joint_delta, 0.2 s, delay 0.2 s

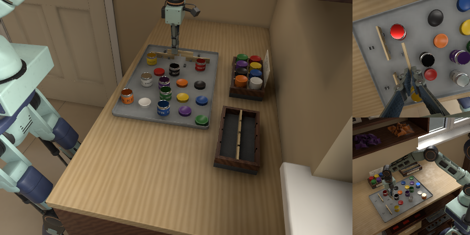R joints -27 52 21 73 -20 58 55, 504 389 95, 2 0 -100, -7 -100 0, 5. Torso joints 401. Base. Camera 613 -589 637, -7 72 -69, 99 12 3

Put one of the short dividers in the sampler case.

R595486496514512502405495 B500500500
